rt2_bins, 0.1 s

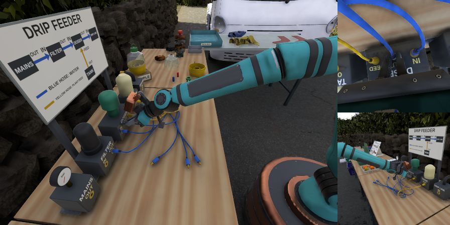R 965 -219 831, 81 -9 -58, 11 99 -1, 13. Camera 759 291 1308, 3 -77 -64, -100 -1 -4

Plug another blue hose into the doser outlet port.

0 128 128 128 128 128 128 186
